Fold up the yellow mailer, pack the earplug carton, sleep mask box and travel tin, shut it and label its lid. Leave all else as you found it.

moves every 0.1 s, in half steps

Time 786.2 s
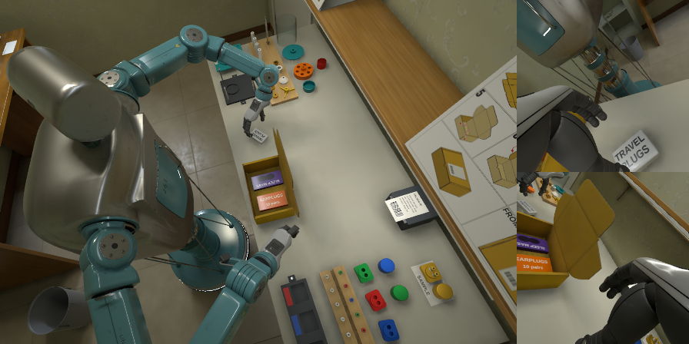C562 R486696293509599511561486578072t515503624i521590626m504590625e426646210 L462725421500600500564500576070t515496624i521411626m504411626e420648454

hold
L501532502
L502562503500502500500
L502572503
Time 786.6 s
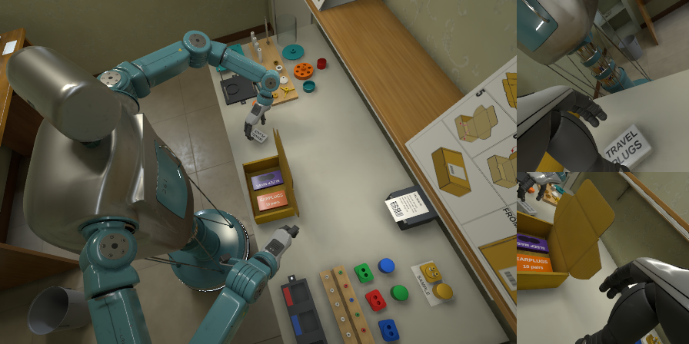C562 R486696293509599511561486578072t515503624i521590626m504590625e426646210 L463733422500600500565500576070t515496624i521411626m504411626e421652452

L503562500
L500550500
L500536500e509514485
L501518502
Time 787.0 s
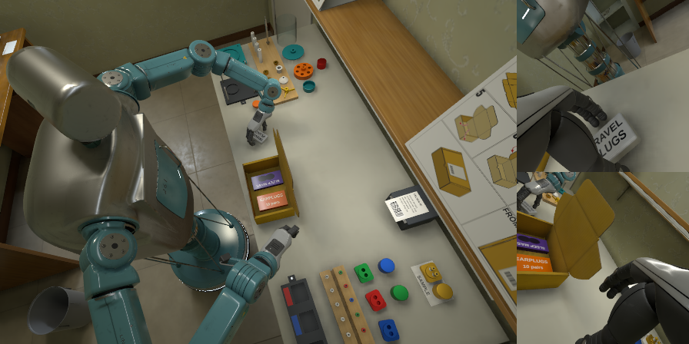C562 R486696293509599511561486578072t515503624i521590626m504590625e426646210 L463743422500600500565500576070t515496624i521411626m504411626e423658448

hold
L500500500
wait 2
Lt500493501i500503500m500505500
hold
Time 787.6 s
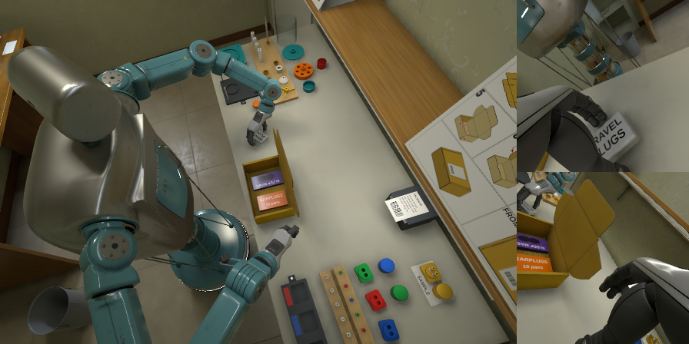C562 R486696293509599511561486578072t515503624i521590626m504590625e426646210 L463743422500600500565500576068t515494624i521412626m504411626e423658447

Lt500494500i500503500m500505500
Li500503500m500505500
Lt500497500i500504500m500505500
Lt500497500m500505500
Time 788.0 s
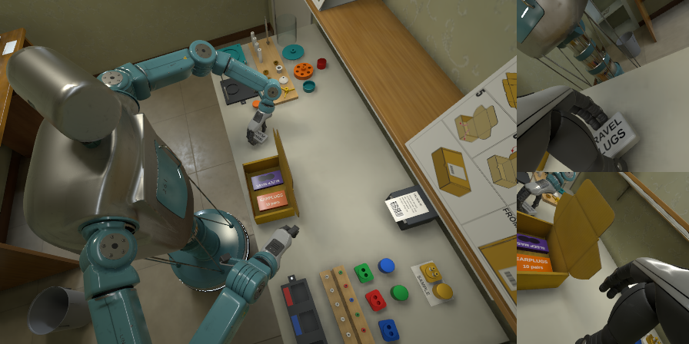C562 R486696293509599511561486578072t515503624i521590626m504590625e426646210 L463743422500600500565500576056t515488624i521416626m504418626e423658447

Lt500496500i500504500m500506500
Lt500496500i500504500m500506500
Lt500496500i500504500m500506500
Lt500501500i500505500m500501500
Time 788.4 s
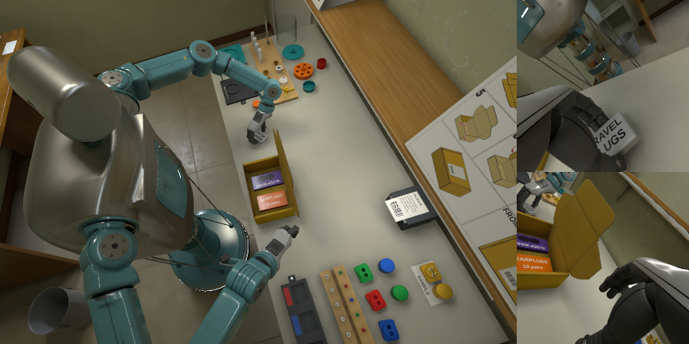C562 R486696293509599511561486578072t515503624i521590626m504590625e426646210 L463743422500600500565500576047t515485625i521421626m504424626e423658447

Li500505500
Li500506500
Li500506500
Lt500496499i500502499m500502499
